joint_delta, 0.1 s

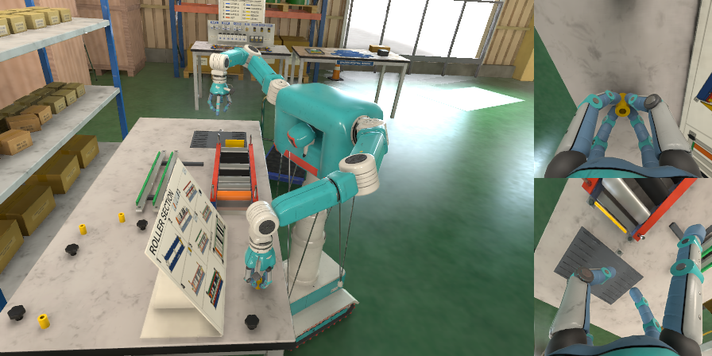R joints 90 117 -73 133 -65 91 -110, 276 -420 1068, 1 0 -100, 84 -54 1, 32, tips 0 -23 123, 92 0 112, 0 23 123, -94 0 111. L joints 81 56 -91 56 -75 74 20, 582 411 873, 0 0 -100, 100 10 0, 13, tips 0 12 124, 13 0 123, 0 -14 124, -13 0 124. Torso joints 425. Base. Camera 976 961 1586, -51 -70 -49, -83 56 6

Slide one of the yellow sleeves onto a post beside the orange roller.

R500500500500500500500501t500500500i504500496m500501500r497500497 L500500500500500500500487t500487493i482500490m500519489r517500490 B500500500
